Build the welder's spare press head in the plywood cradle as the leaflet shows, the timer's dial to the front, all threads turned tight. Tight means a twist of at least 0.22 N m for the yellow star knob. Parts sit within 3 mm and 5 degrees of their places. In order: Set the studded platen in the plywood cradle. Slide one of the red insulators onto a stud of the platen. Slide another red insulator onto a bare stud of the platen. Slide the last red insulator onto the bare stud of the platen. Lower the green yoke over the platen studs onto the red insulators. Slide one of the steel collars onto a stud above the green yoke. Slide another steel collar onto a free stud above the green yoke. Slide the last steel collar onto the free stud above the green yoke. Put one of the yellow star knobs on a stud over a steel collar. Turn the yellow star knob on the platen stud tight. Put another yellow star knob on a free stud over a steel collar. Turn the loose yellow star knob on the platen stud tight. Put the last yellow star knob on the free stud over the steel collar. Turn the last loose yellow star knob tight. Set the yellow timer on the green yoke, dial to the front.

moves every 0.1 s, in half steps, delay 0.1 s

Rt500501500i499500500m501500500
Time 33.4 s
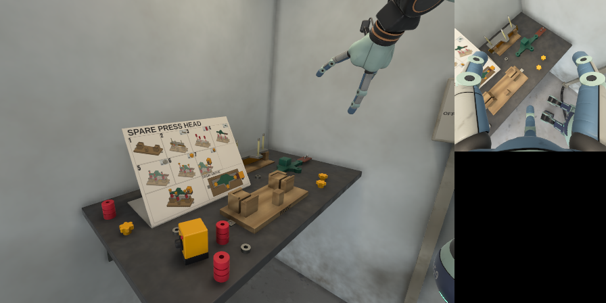C517 R584499413498568573583542464142t500418647i571541647m429541647e672447361

R499502506497510500500t500512500i490494500m510494500
R497504515496524501500
R492506528493540501500t500510499i491495499m509495499
R490508539490554500500t500507499i491495499m509495499
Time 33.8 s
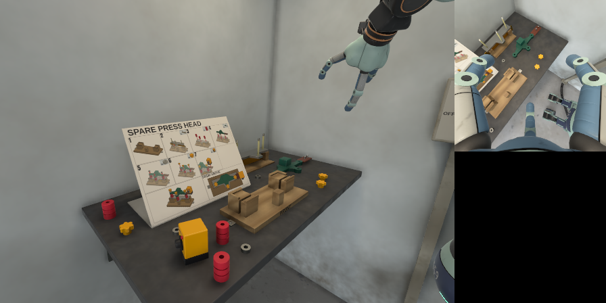C517 R583500417510570570575541449123t500430647i560535647m440535647e663446360

R490510547490566503500t500506500i491495500m509495500
R492510553489574506500t500505500i496497500m504497500
R490512554489574506500t500506500i497498500m503498500
R492512556491574508500t500499501i493496501m507496501
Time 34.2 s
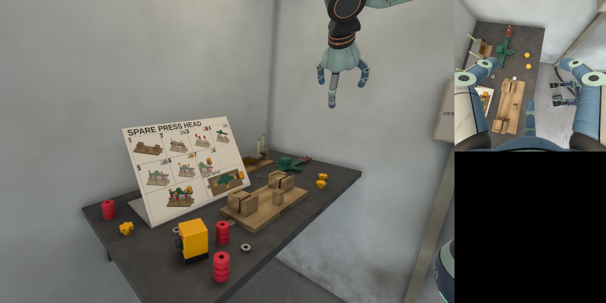C517 R582502427539577550536537414107t500438646i553530647m447530647e638447364

R493512555492576509500t500510501i479488499m521488499
R493512555492576512500t500502500i499499500m501500500
R493512552495570512500t500513499i491495499m509495499
R496510545498558510500t500498499i510506500m490506500
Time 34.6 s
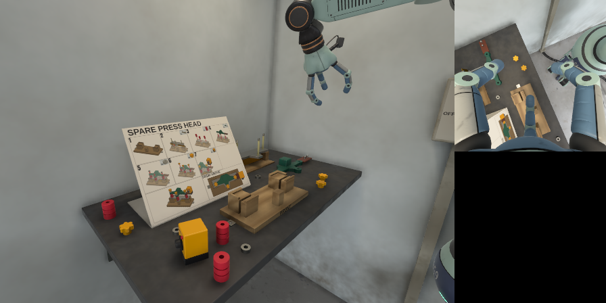C517 R581505438552584518482531407088t500444647i543525647m457525647e620455377

R498506535499546508500
R499504524499532506500
R500502513500518503500
hold
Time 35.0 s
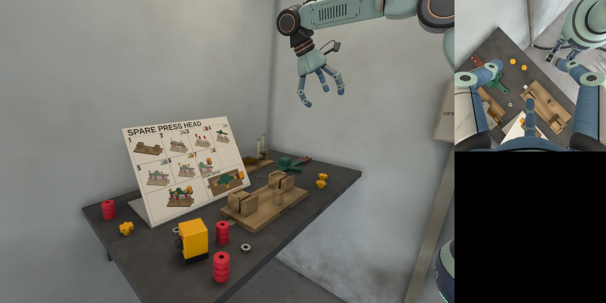C517 R581506443551586504457529415100t500442646i550529647m450529647e615459385

hold
hold
B504500500
B515501500
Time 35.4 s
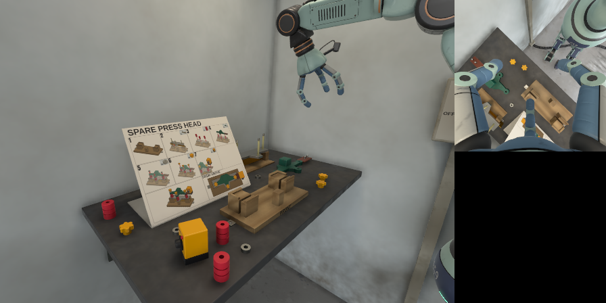C517 R581506443551586504457529415101t500441646i550529647m449529647e614459385

R496502501 B529502500
B543503500
B553503500
R497502503 B559503500
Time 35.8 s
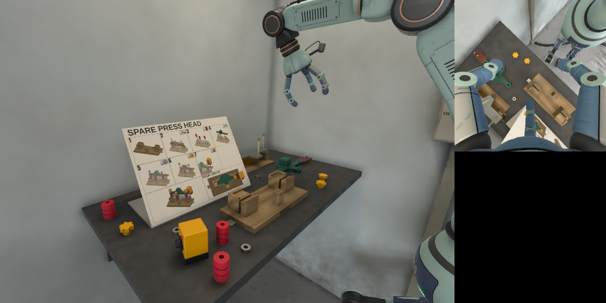C517 R565506450551586504457529415101t500441646i551529647m449529647e599459391

R500500503500502500500 B560503500
R498500501 B556503500
B548503500
B538503500
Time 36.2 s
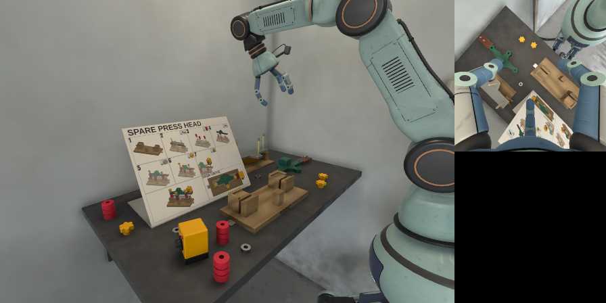C517 R542507460551586503456529415101t500441646i551529647m449529647e576459402

B525502500
B511500500
hold
hold
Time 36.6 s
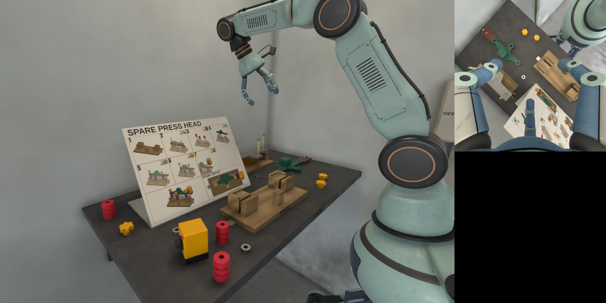C517 R536506463551586503456529415101t500441646i551529647m449529647e570459405

R502500499
hold
hold
hold
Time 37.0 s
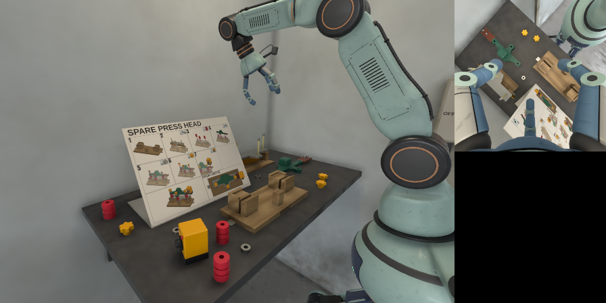C517 R536506463551586503456529415101t500441646i551529647m449529647e570459404

R504508505500516503500
R506518513501534507500
R509524521502548509500
R512528524503558510500
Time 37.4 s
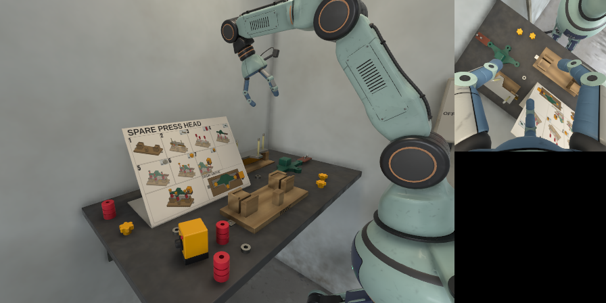C517 R537510465547588493437527427101t500441646i551529647m449529647e570461408

R512534527505566512500
R513536531505572512500
R512538534507576512500
R511538535509576511500
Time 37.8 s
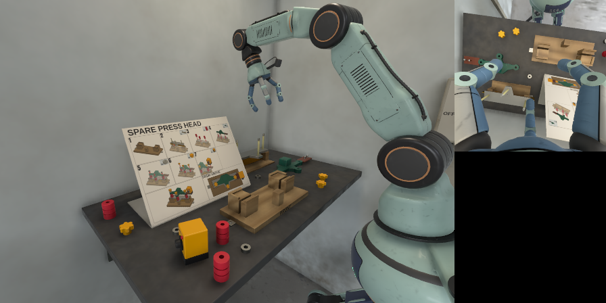C517 R539518471530592476407522470101t500441646i551529647m449529647e572464416

R509538536512578508500
R506538539514578507500
R505538540515576506500
R503538544517576504500
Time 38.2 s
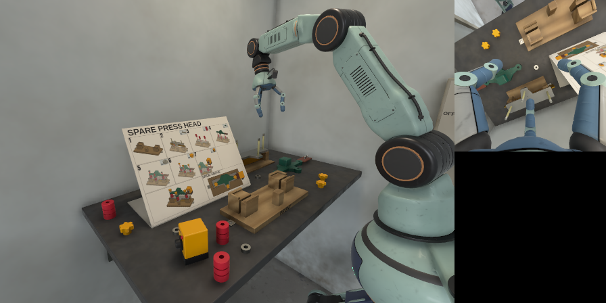C517 R540526480509596473406517528101t500441646i550529647m449529647e576464420

R498538548515576503500
R495538553516576500500
R491538559516576497500
R485538564515576496500
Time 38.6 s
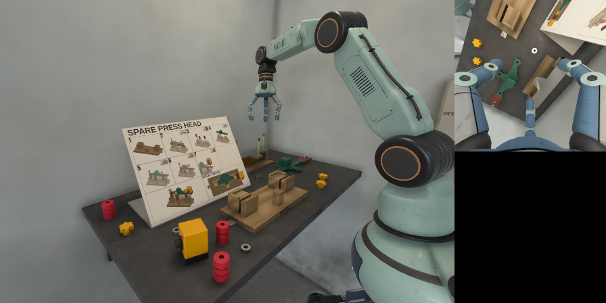C517 R539535492495598483437511577101t500441646i550529647m449529647e578465423

R481536568515576493500
R477540576514578491500
R475538577512574490500
R477542576511574488500
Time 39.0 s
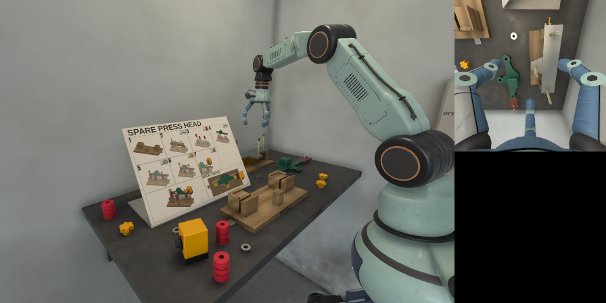C517 R534543508495600495490505599101t500441646i550529647m449529647e574474432

R480550561508560491500
R484556544506544492500
R492548525505524496500
R496536508502510499500
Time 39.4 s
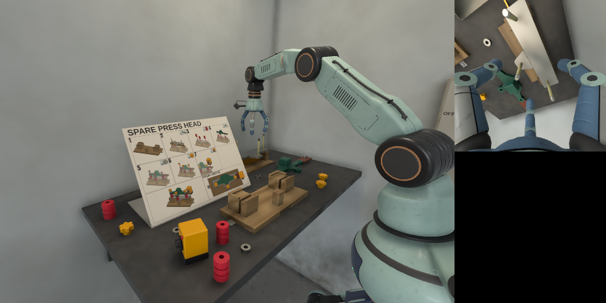C517 R531554518500600499524501597101t500441646i551529647m449529647e570485440

R500518500
R500506500
hold
R500500500
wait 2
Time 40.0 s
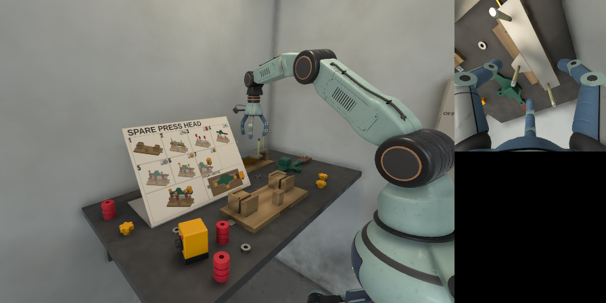C517 R531556518500600500525500597101t500441646i551529647m449529647e570485441

hold
R500520500
R498542501
R497556503500498500500
R497560503
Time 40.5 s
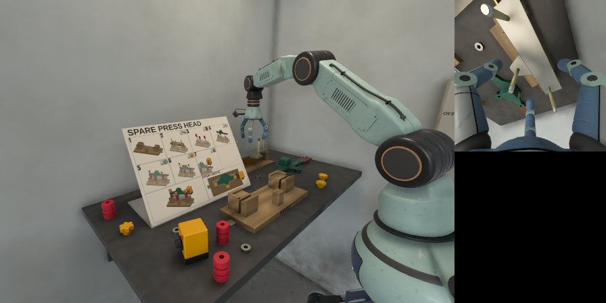C517 R531564518500600499524501597101t500441646i551529647m449529647e569487442

R498556501
R500552500
R500546500
R500546500
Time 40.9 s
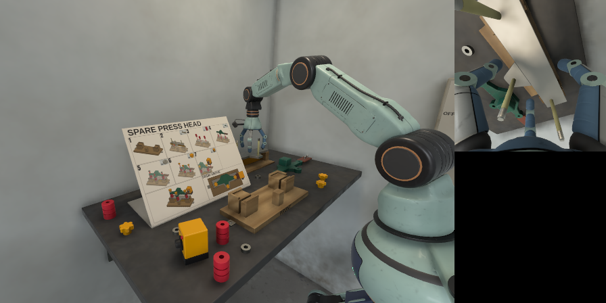C517 R530575518500600499524501597101t500441646i551529647m449529647e568490443

R500540500
R500530500
R500516500
hold
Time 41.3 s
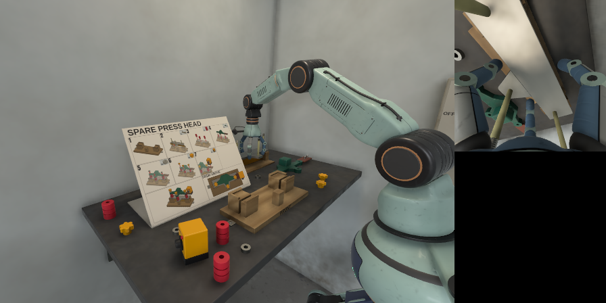C517 R530582518500600500524500597101t500441646i551529647m449529647e567493444

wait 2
Rt500508500i496498500m504498500
hold
Rt500506500i496498500m504498500
Rt500501500i496498500m504498500
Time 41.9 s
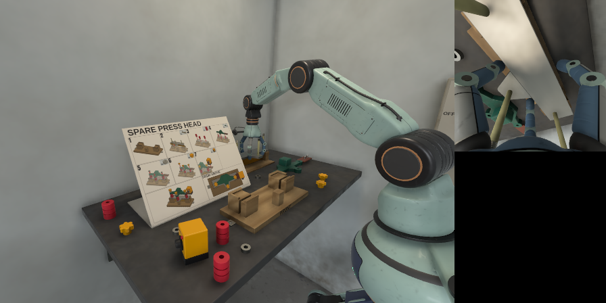C517 R530582518500600500524500597092t500448646i548528647m452528647e567492444

Ri496498500m504498500
Rt500495500i496497500m504497500
Ri496497500m504497500
Ri496497500m504497500
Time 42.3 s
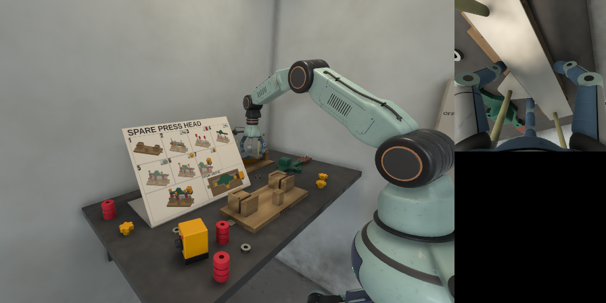C517 R530582518500600500524500597087t500446647i543525647m457525647e567492444

Ri496498500m504498500
Ri500501500m504498500
Rm504498500
Rm505498500
Rm505498500
